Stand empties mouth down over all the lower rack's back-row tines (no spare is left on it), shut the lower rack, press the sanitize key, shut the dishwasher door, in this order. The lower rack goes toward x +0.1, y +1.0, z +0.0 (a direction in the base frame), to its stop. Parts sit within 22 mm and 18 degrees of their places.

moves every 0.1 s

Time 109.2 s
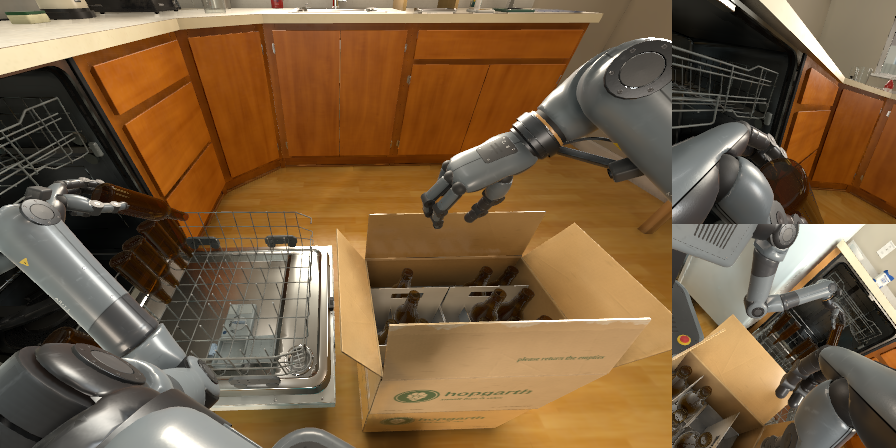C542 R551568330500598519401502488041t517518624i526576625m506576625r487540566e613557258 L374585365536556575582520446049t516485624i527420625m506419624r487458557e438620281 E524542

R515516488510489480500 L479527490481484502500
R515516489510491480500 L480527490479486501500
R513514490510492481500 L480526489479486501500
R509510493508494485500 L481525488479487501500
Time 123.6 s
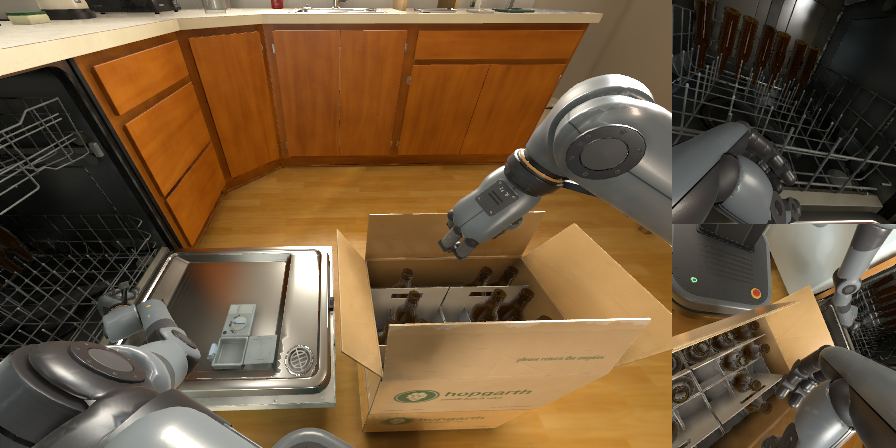C542 R560576325530586541413542476041t517518624i526576625m506576625r487540566e617555252 L334679370491554584599497512013t517468623i525438624m506438624r487460567e428613290 E524542

L496500500
L495500500
L496500500
L496500500
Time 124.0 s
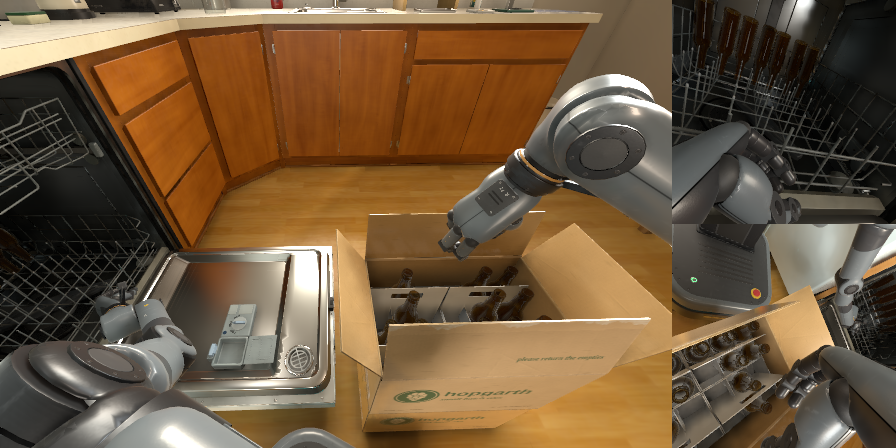C542 R560576325530586541413542476041t517518624i526576625m506576625r487540566e617555252 L333679370491554584599497512013t517468623i525438624m506438624r487460567e426612291 E524542

L496500500
L495500500
L500500500500500500500
hold
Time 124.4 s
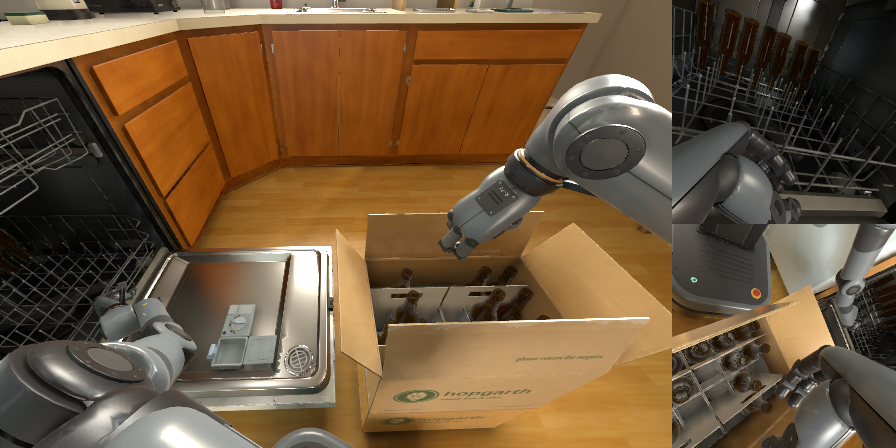C542 R560576325530586541413542476041t517518624i526576625m506576625r487540566e617555252 L332679369490554584599498514013t517468623i525438624m506438624r487460567e427612292 E524542

hold
hold
hold
hold
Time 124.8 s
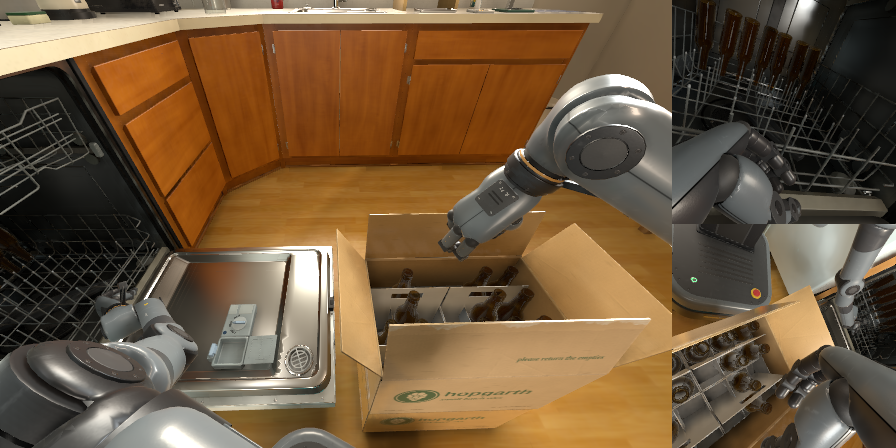C542 R560576325530586541413542476041t517518624i526576625m506576625r487540566e617555252 L333679369490554584599497513013t517468623i525438624m506438624r487460567e427612292 E524542

L506498501501502500500
L515495502
L525491505501501501500
R501500499 L529482510501501503500t500503500i500497500m500497500
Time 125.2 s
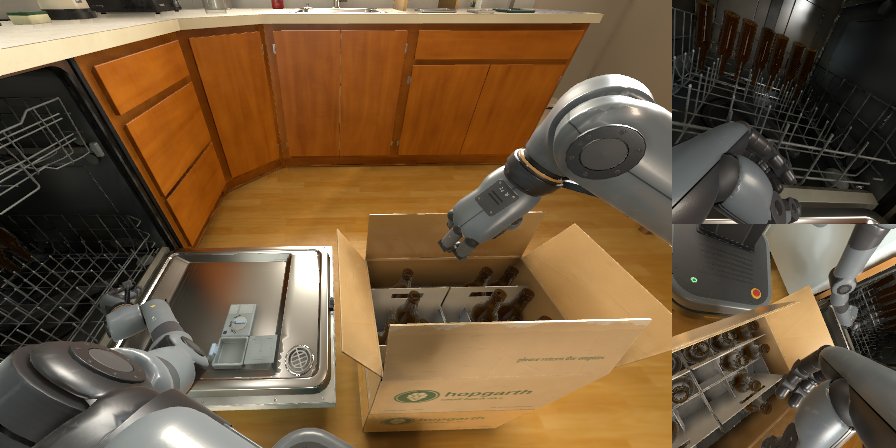C542 R560576325530586541413542476041t517518624i526576625m506576625r487540566e617555252 L338677370491553584599498512013t517468623i525438624m506438625r487460567e434616288 E524542

L524470519501501507500t500509500i501491500m500492500
L515459527502502511500t500514500i501486500m500487500
L510452532503502514500t500517500i502483500m500484500
L508451532502502515500t500518500i502482500m500482500
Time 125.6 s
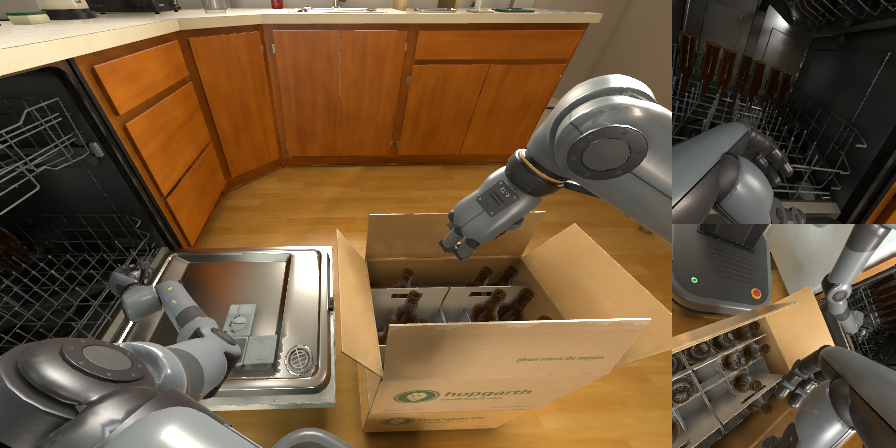C542 R560576325530586541413542476041t517518624i526576625m506576625r487540566e617555252 L346661381485549586599512510039t517481624i526425625m506425625r487460567e446615295 E524542

L510450531501501515500t500518500i502482500m500482500
L512448530499500515500t500518500i502483500m500482500
L515449529496500515500t501515500i502484500m500483500
L517449528494500515500t500515498i501487499m500485500
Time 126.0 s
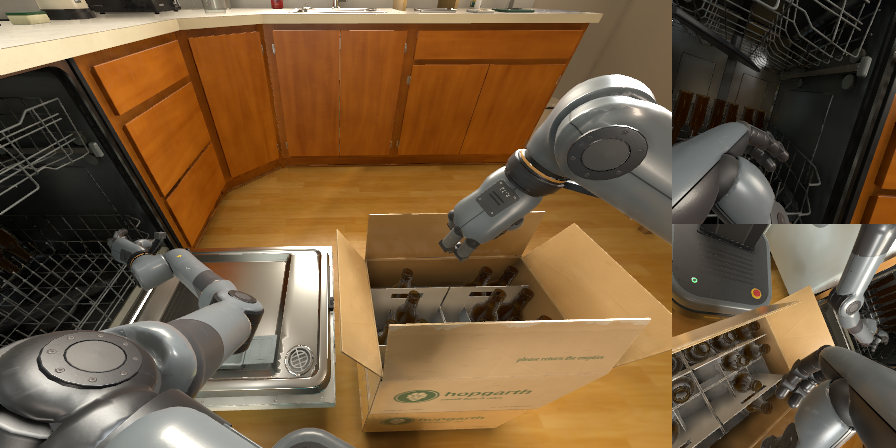C542 R560576325530586541413542476041t517518624i526576625m506576625r487540566e617555252 L350638394476547585594534508085t517503624i528401625m506402625r487460567e455606308 E524542

R499500501 L520451527492500514500
L524451527490501513500i500497499
L527452527487502512500
L528452527486502511500
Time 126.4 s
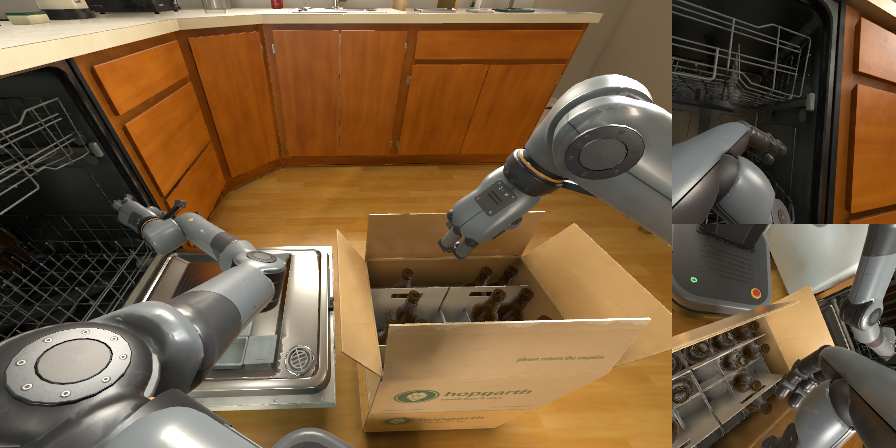C542 R560576326530586541413542476041t517518624i526576625m506576625r487540566e617555252 L360617405467553578585553500096t516513622i529394624m506393625r487460567e467591319 E524542

L530452527484504510500
L530452525483505509500
L529450523483506509500e519467508
L528448522484508508500e513483502
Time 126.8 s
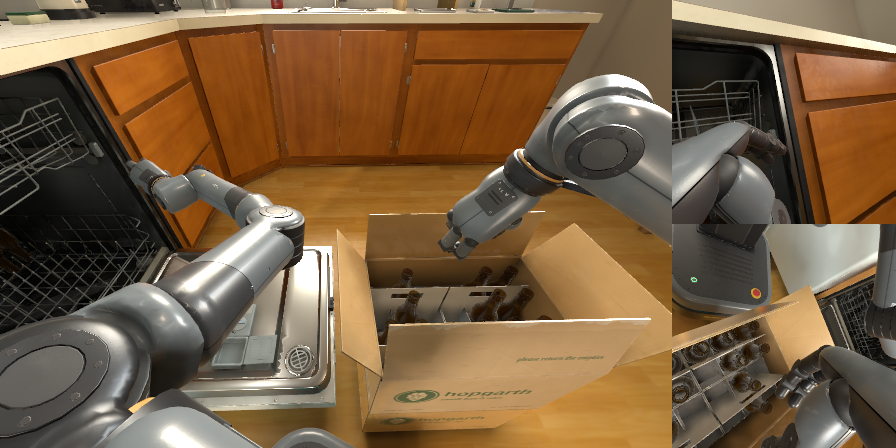C542 R560576326530586541413542476041t517518624i526576625m506576625r487540566e617555252 L373596416464565566576562480096t516513622i529394623m506393625r487460567e476573326 E524542

L527448519484509507500e509488501
L527446517485510507500e508483502
L525444514486511507500e505478504
L523443511487512507500e504471505
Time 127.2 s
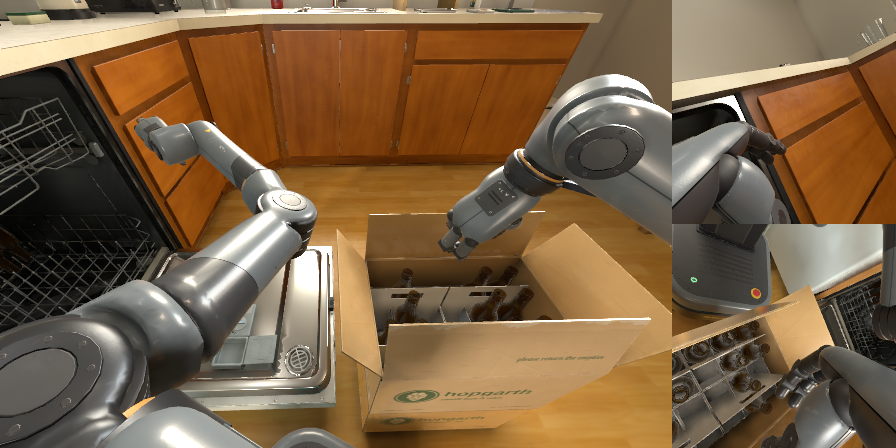C542 R560576326530586541413542476041t517518624i526576625m506576625r487540566e617555252 L384574422464575555564563456096t516513622i529394623m506393625r487460567e480566326 E524542

L522442508487513507500e502469505
L523443506488513508500e503468503
R501499499 L523442504489513508500e503464502
L524442501490514508500
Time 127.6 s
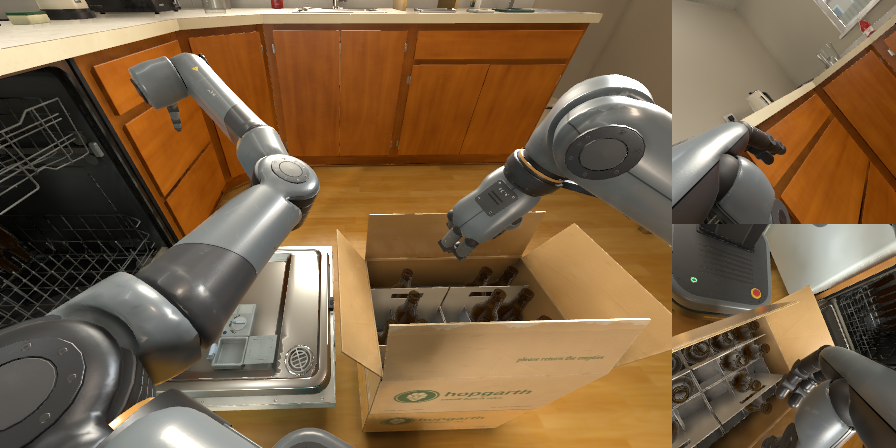C542 R560576325530586541413542476041t517518624i526576625m506576625r487540566e617555252 L394549424465581547546559434096t516513622i529394623m506393625r487460567e481552328 E524542

R500500500 L524443498491514507500
L525444497492514508500
L525446495493513508500
L527447494494512508500e502466494
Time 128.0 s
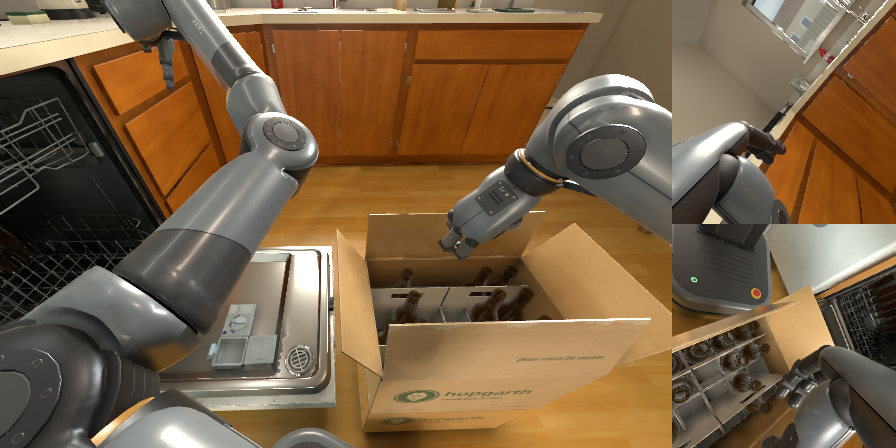C542 R560576325530586541413542476041t517518624i526576625m506576625r487540566e617555252 L404525423464582544524554420096t516513622i529394623m506393625r487460567e481538327 E524542

L529449495495511507500
L530454496496510506500
L523467498498507504500
L514479500499503502500
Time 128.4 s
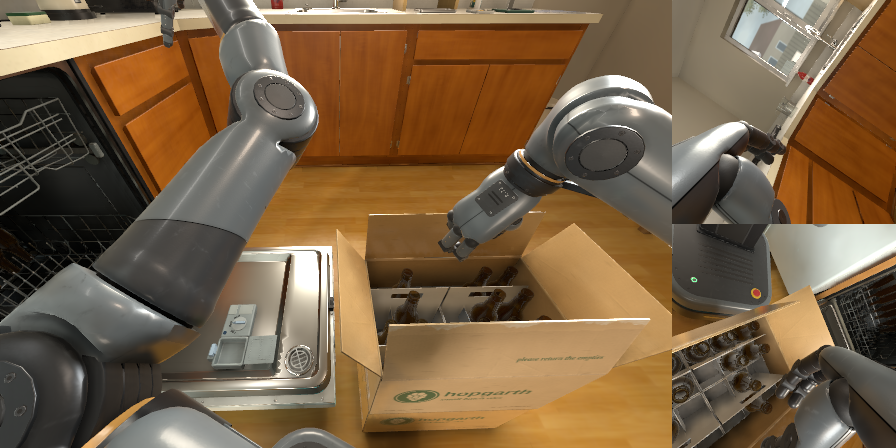C542 R560576326530586541413542476041t517518624i526576625m506576625r487540566e617555252 L416507421462581545508551414096t516513622i529394623m506393625r487460567e481527325 E524542

L506491501500501501500
L502497500
hold
hold
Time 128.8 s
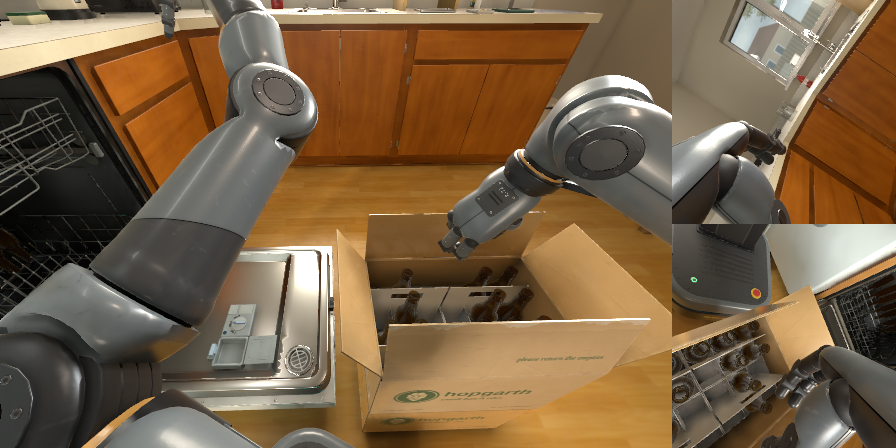C542 R560576325530586541413542476041t517518624i526576625m506576625r487540566e617555252 L417504421462581545507551414096t516513622i529394623m506393625r487460567e481526324 E524542

hold
hold
L501500500
hold
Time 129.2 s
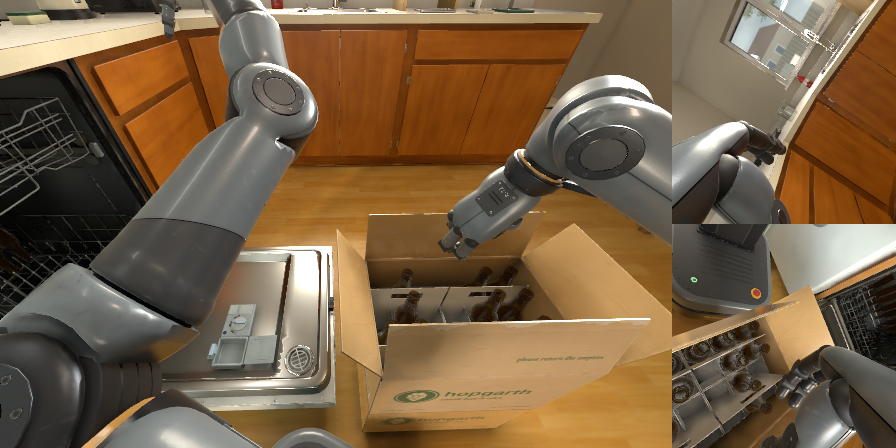C542 R560576325530586541413542476041t517518624i526576625m506576625r487540566e617555252 L418504421462581545507551414096t516513622i529394623m506393625r487460567e482526324 E524542

L502500501
hold
hold
hold
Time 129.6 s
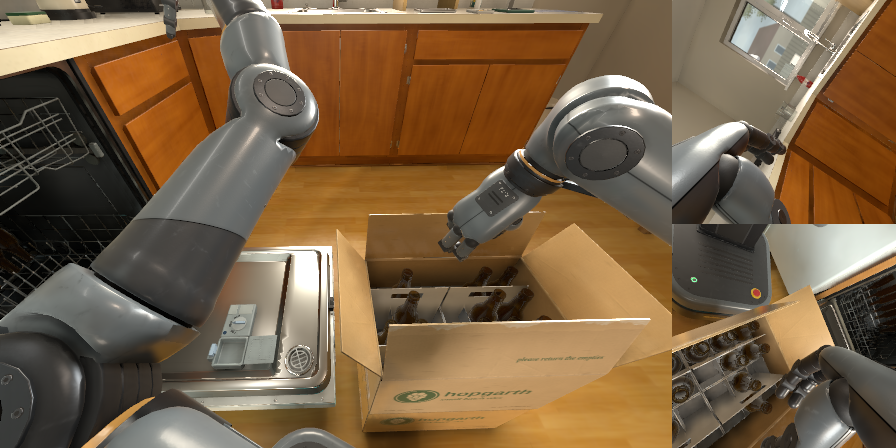C542 R560576325530586541413542476041t517518624i526576625m506576625r487540566e617555252 L418504421462581545507551414096t516513622i529394623m506393625r487460567e482526324 E524542

Rt515506500i501510500m500505501r500500502
Rt541527493i503531496m500521503r500499515 L499499499
Rt552548477i505553483m500553494r499525546
Rt537563461i505550477m500559486r494575546
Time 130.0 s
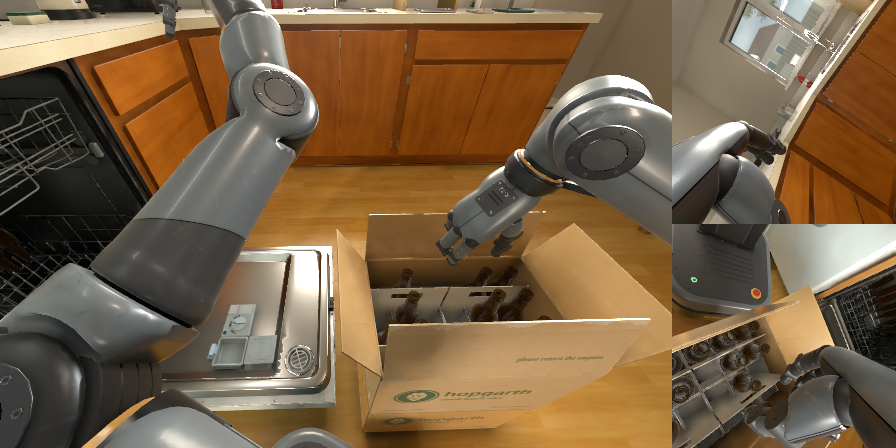C542 R560576325530586541413542476047t557540618i529606621m506600628r487540586e617555252 L418504421462581545507551414096t516513622i529394623m506393625r487460567e482526324 E524542

Rt501563456m500547480r491603512
Ri501513490
Rt487518488i501507493m500512489r497531484
Rt495503499i500496502m500503497
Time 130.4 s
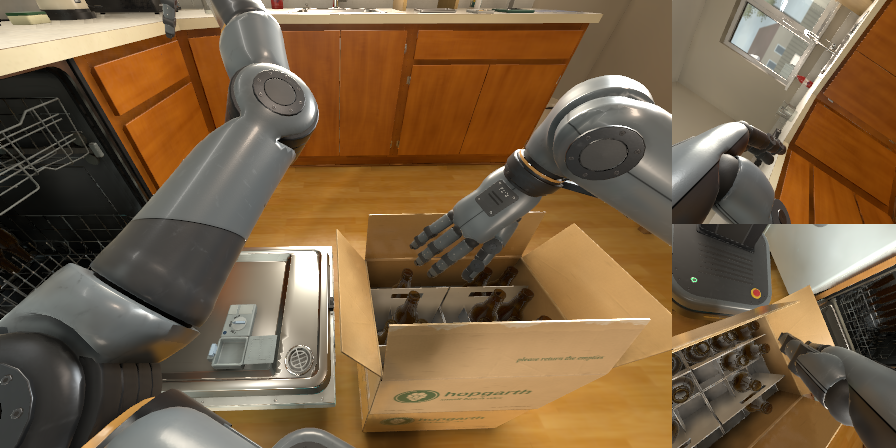C542 R560576325530586541413542476025t561601575i533639601m506647607r479640601e617555252 L418504421462581545507551414096t516513622i529394623m506393625r487460567e482526324 E524542

Rt502498502i497474511m500484509r501490507
Rt504496503i495452509m500456514r503469512
Rt505495503i496455501m500447504r505451506
Rt504496503i497469493m500457495r504454496
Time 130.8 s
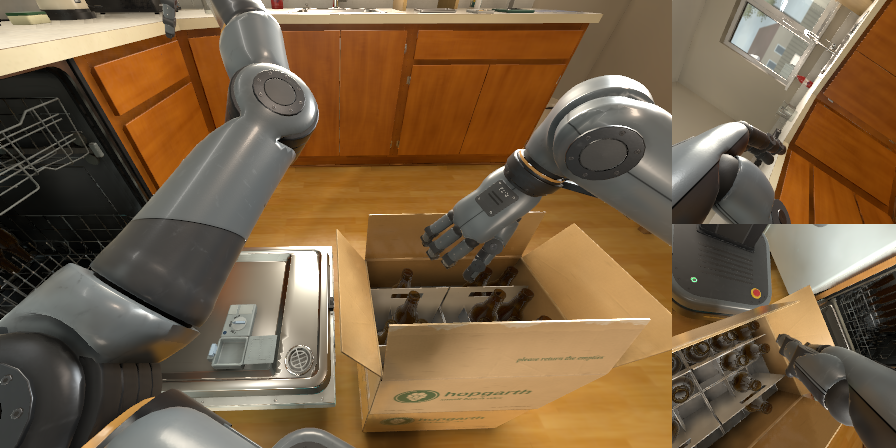C542 R560576325530586541413542476000t564598578i528594611m506607619r482608614e617555252 L418504421462581545507551414096t516513622i529394623m506393625r487460567e482526324 E524542

Rr502473493 L500500500
Rm500491496
Rr500496498
hold
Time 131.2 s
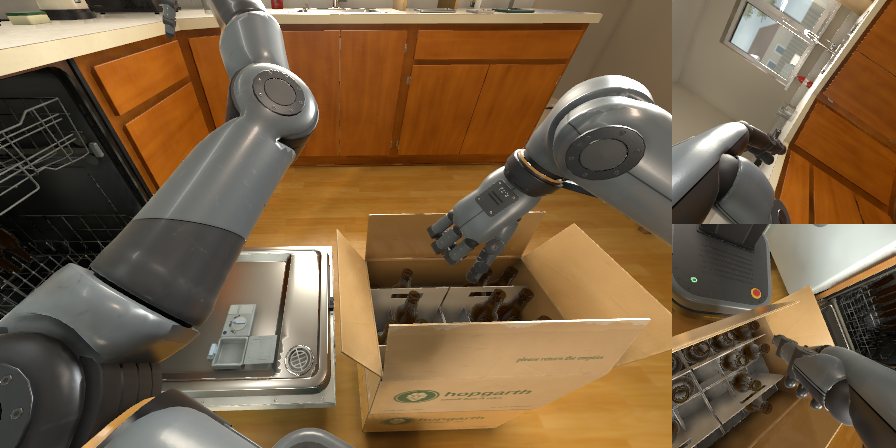C542 R560576325530586541413542476000t567595579i527581605m506585611r484580607e617555252 L418504421462581545507551414096t516513622i529394623m506393625r487460567e482526324 E524542

B492500509
B479500526
R498498498 L496498497 B466499546
R496497498 L494498496 B457498560
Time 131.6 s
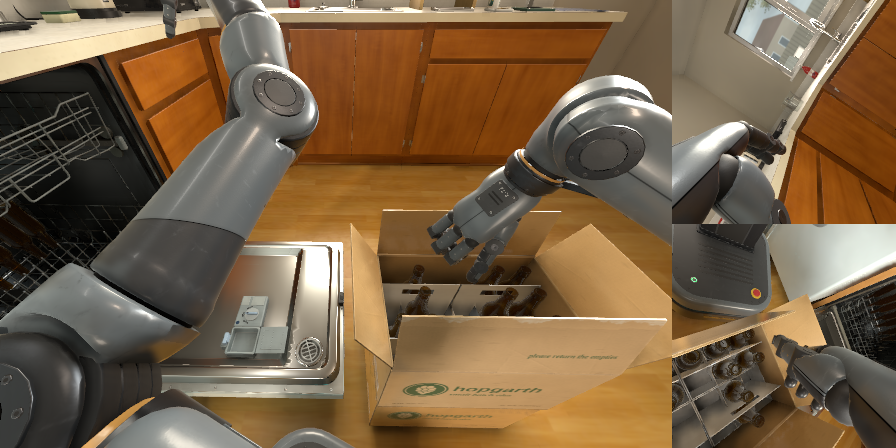C542 R560576325530586541413542476000t567595579i527581605m506585611r484579605e617555252 L418504421462581545507551414096t516513622i529394623m506393625r487460567e481526324 E524542

L496500498 B452497565
B452497562
B458498553
B469499539
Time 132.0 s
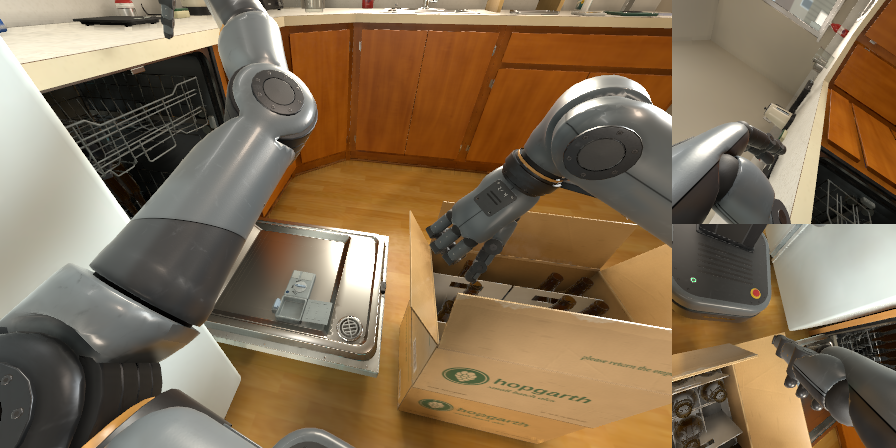C542 R560576326531586541413543476000t567595579i527581605m506585611r484579605e617555253 L417504421462581545507551414096t516513622i529394623m506393625r487460567e482526325 E524542

R502501501 L503500502 B482499521
L504501503
R503501501 L504501502
R502501500
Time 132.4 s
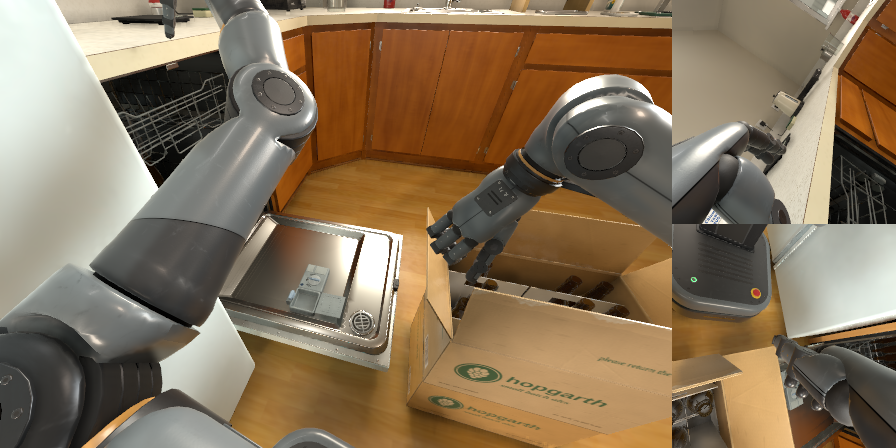C542 R560576326531586541413542476000t567595579i527581605m506585611r484579605e617555252 L418504421462581545507551414096t516513622i529394623m506393625r487460567e481526324 E524542

hold
hold
L500500500
hold
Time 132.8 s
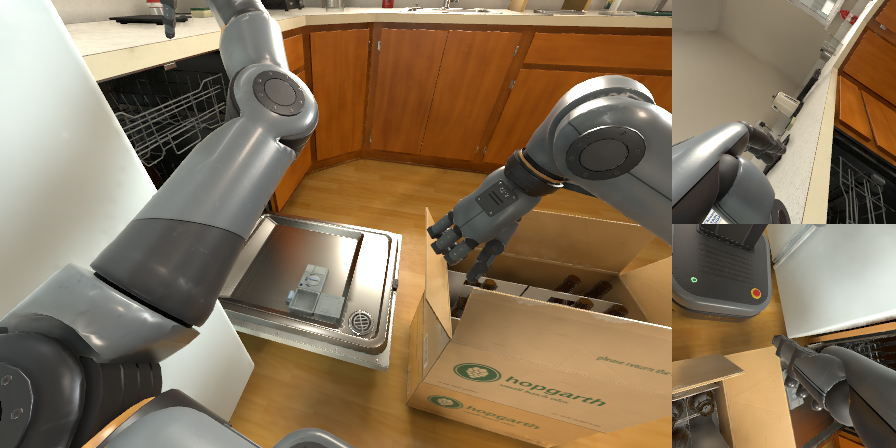C542 R560576325530586541413542476000t567595579i527581605m506585611r484579605e617555252 L418504421462581545507551414096t516513622i529394623m506393625r487460567e482526324 E524542

hold
Lt501500500
Lt518489503i501493497m500497499r500500501
Lt547463498i502481490m500485497r500499518
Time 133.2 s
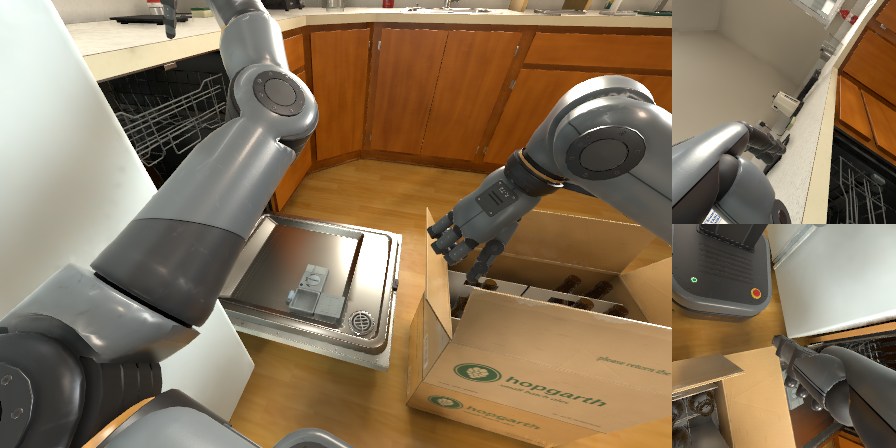C542 R560576325530586541413542476000t567595579i527581605m506585611r484579605e617555252 L418504421462581545507551414096t521511623i529393623m506392625r487460567e482526324 E524542

Lt559434481i503472482m500474492r499476545
Lt539414461i504468474m500464482r494427546
Lt499418455i502480482r491401512
Lt482448469r493421485
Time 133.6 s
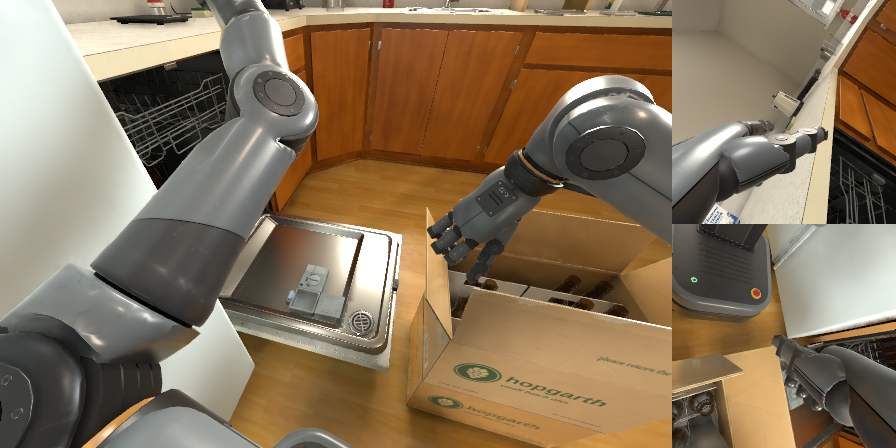C542 R560576325530586541413542476000t567595579i527581605m506585611r484579605e617555252 L418504421462581545507551414048t581423589i533360600m506356609r482395620e482526324 E524542

L501500500t481476486i500498498m500493493r497471487
Lt491496500i499510510m500503503r500496497
R501500500 Lt494511509i495540526m500540519r502521513
Lt488526513i492572528m500588507r506569510
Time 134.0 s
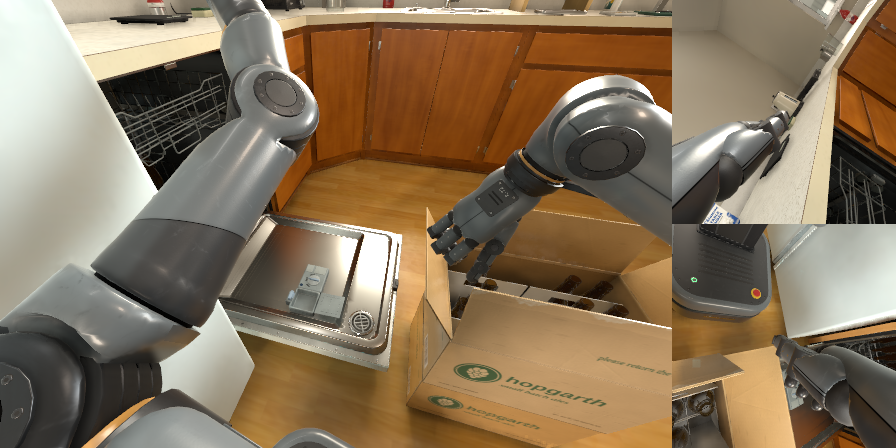C542 R560576325530586541413542476000t567595579i527581605m506585611r484579605e617555252 L418504421462581545507551414019t561402579i532371611m506361613r479367607e482526324 E524542

Lt478539509i492580514m500594470r508592476
Lt466545497m500561452r505571452
Lt473533494m500521463r502529454
Lt484518496i499508498r500504479
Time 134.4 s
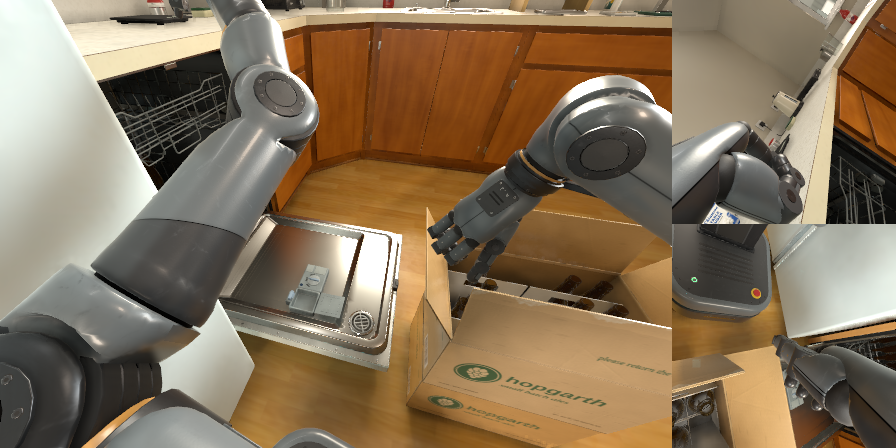C542 R560576325530586541413542476000t567595579i527581605m506585611r484579605e617555252 L418504421462581545507551414000t534449588i523456622m506455579r487460573e482526324 E524542

Lt492505493m500501496r500500493
R498500500 Lt491503496i500495502r500500498
R491502501500496500500 Lt491503494i501492503
R482505502500491501500 Lt492503497
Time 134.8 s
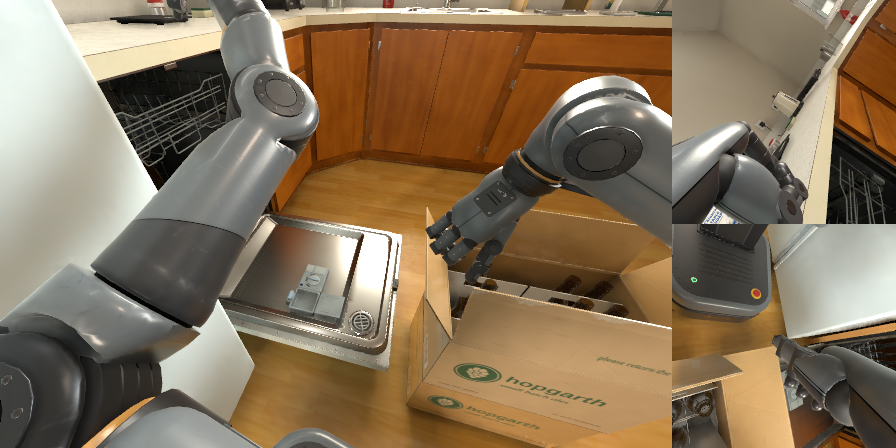C542 R558576326529586541413542474000t567595579i527581605m506585611r484579605e617556253 L418504421462581545507551414000t534455586i523461620m506456575r487460567e482526324 E524542

R468510504501485502500 Lt492504495i501489504
R456515505502481502500 Lt492504496
R451521504503479501500 Lt492504495i501488505
R451526502505479500500 L499500500t493504496i501487505
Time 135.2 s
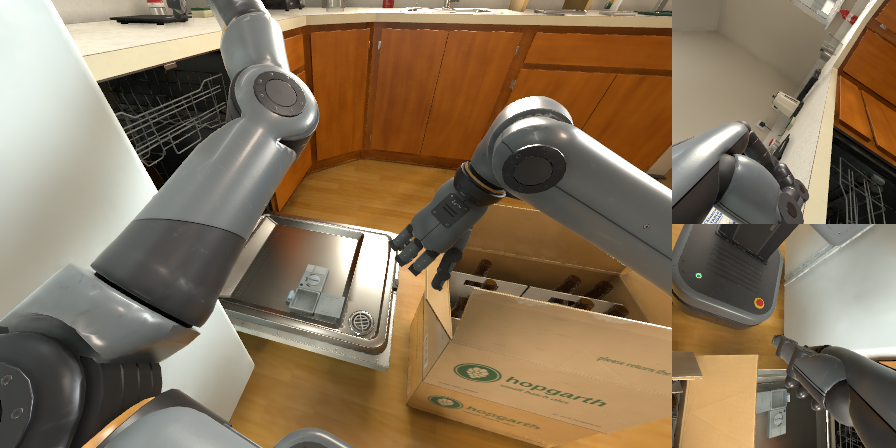C542 R541582328516586549422541453000t567595579i527581605m506585611r484579605e610560261 L418504421462581545507551414000t534456585i523463619m506456575r487460567e482526324 E524542

R453532499507481499500
R457538497508484499500
R463544494510487498500 Lt493504496i501485506
R469547491511490497500
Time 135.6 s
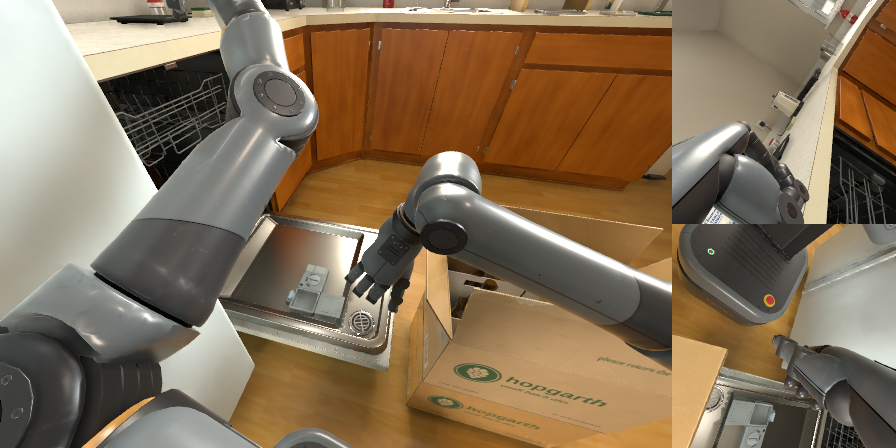C542 R522598327505579561436549441000t567595579i527581605m506585611r484579605e603568267 L418504421462581545507551414000t534457585i523463619m506456575r487460567e482526324 E524542

R476550489511493497500 Lt494504495
R483553488510495498500
R488556486509497498500 Lt498501498i500499500
R493556486508498497500 Lt497500498
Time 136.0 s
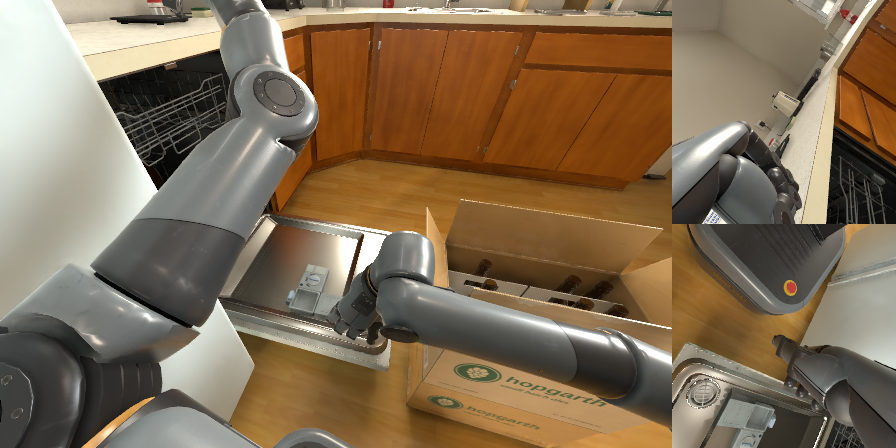C542 R514620323503569572443561444000t567595579i527581605m506585611r484579605e601578264 L418504421462581545507551414000t528459582i524450625m506456575r487460567e482526324 E524542

R498558488507499495500 Lt498499498i500501500
R502558490505500494500 Lt498500499i500498501
R506559492503499494500 Lt499499499i500499500
R509559495502499492500 Lt499498499
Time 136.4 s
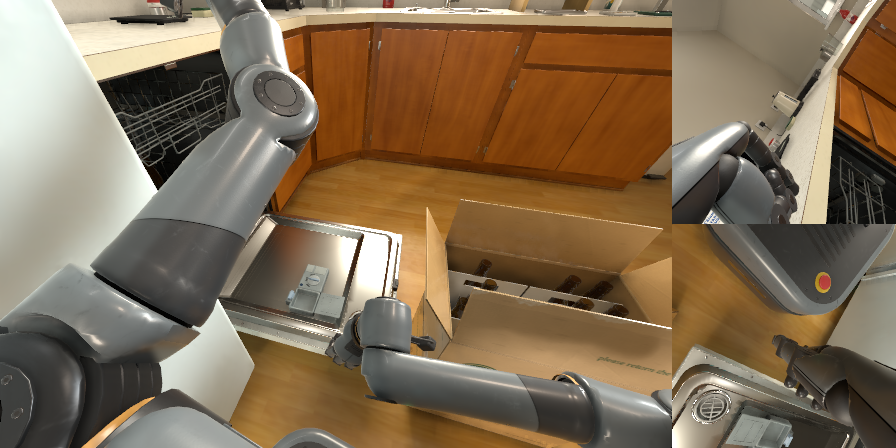C542 R514645319507563577450569448000t567595579i527581605m506585611r484579605e599588259 L418504421462581545507551414000t525459582i524452624m506456575r487460567e482526324 E524542

R513558500502499490500
R516557503501499489500
R521553508501500488500
R524552512501500487500 Lt500498499
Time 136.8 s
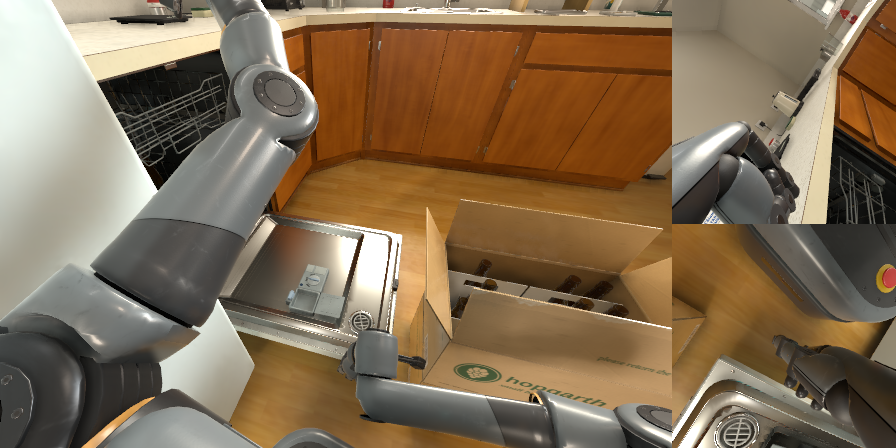C542 R521669321517559579462578450000t567595579i527581605m506585611r484579605e593595258 L418504421462581545507551414000t525458581i523454623m506456575r487460567e482526324 E524542

R521550512501500488500
R517549510500500491500
R510548506500500495500
R505546503 Lt500499499
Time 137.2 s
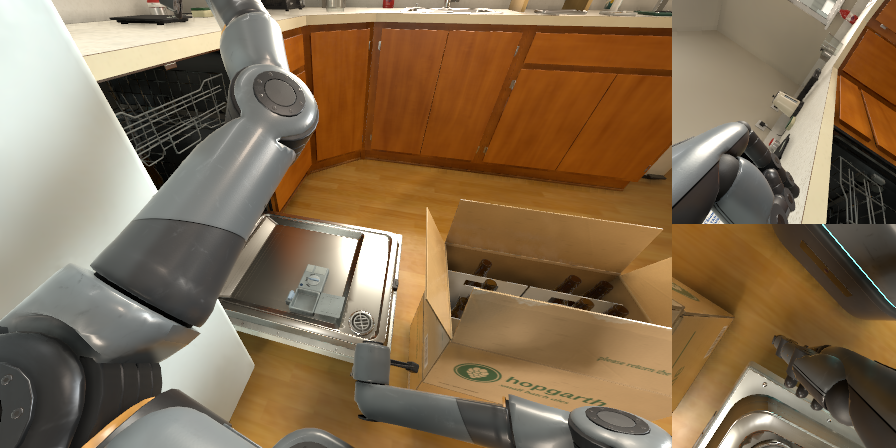C542 R528691325525556579473583450000t567595579i527581605m506585611r484579605e584601259 L418504421462581545507551414000t524458581i523454623m506456575r487460567e482526324 E524542

R501535501
R501523500
R500511500
hold
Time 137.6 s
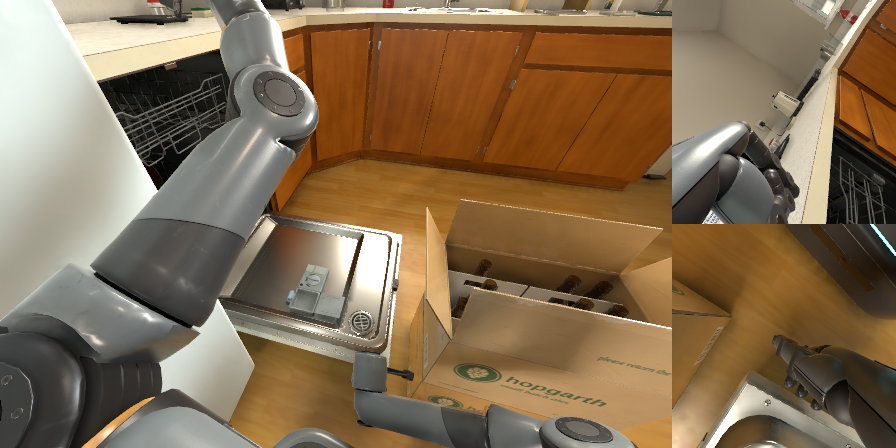C542 R528702326525556579473583450000t567595579i527581605m506585611r484579605e578606257 L418504421462581545507551414000t524458581i523454623m506456575r487460567e482526324 E524542

hold
hold
R501510501
R501522501
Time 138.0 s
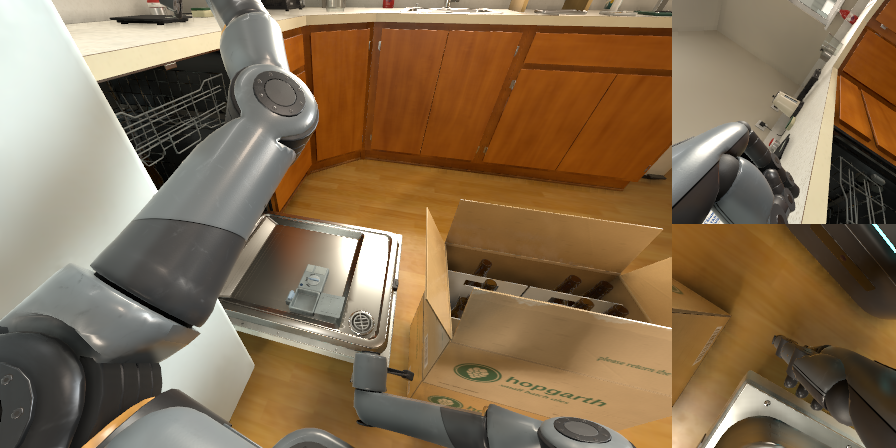C542 R529703326525556579473583450000t567595579i527581605m506585611r484579605e577606257 L418504421462581545507551414000t524458581i523454623m506456575r487460567e482526324 E524542

R501532501
R501537503500499500500
R502535506
R502528509
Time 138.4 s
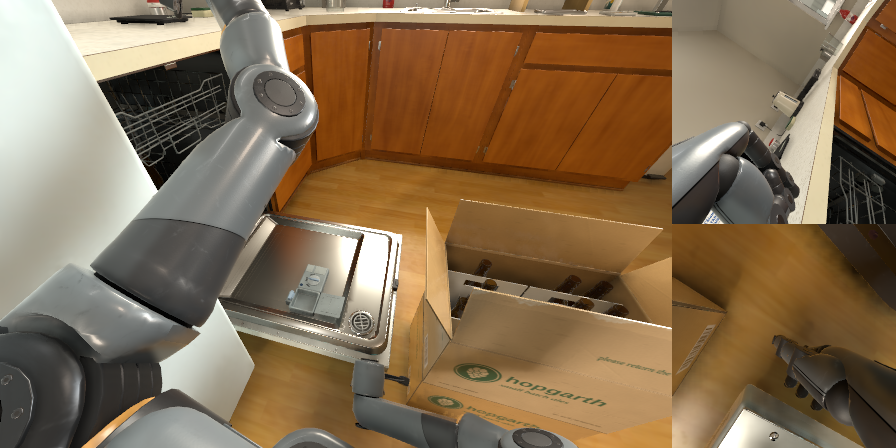C542 R529718328524555580474583450000t567595579i527581605m506585611r484579605e564611255 L418504421462581545507551414000t524458581i523454623m506456575r487460567e482526324 E524542

R504516515
R505503520
R505493516500500501500
R503487510501501500500
